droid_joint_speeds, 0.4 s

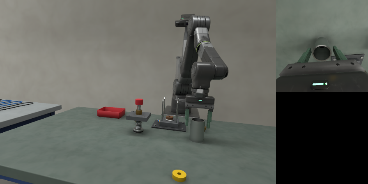R joints -17 39 85 0 55 17, 559 85 72, 0 0 -100, 1 -100 0, 76. Torso joints 446. Base. Camera 1301 32 300, -95 -28 -14, -28 96 3

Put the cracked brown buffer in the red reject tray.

[0.01, -0.15, -0.04, 0.00, 0.19, -0.01, 0.31, 0.000, 0.000, 0.000, 0.000]
